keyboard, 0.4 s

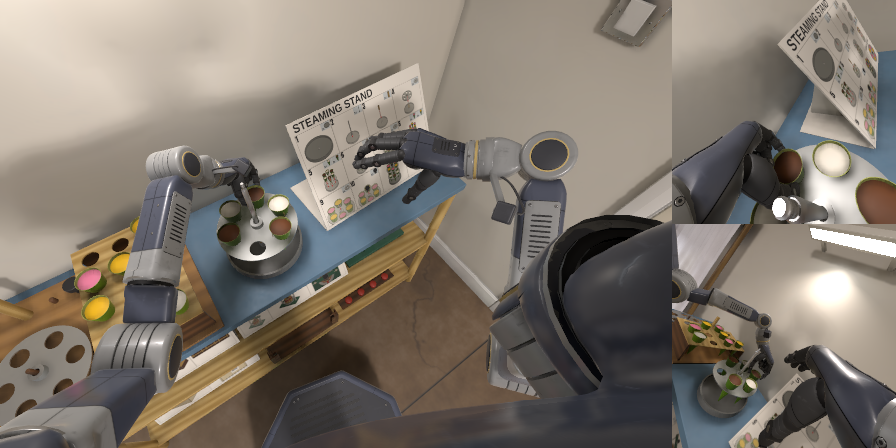R 87 422 362, -55 82 17, -78 -57 25, 96, tips 15 -12 123, 21 106 124, 4 106 125, -13 107 122, -28 104 102. L -201 598 472, 22 97 -5, -12 -2 -99, 29, tips 14 -16 124, 15 -76 125, 6 -43 69, -10 -41 61, -21 -40 55. Base. Camera 734, 0 84 54, 100 0 0

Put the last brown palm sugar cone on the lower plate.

L> f2 s1 x15
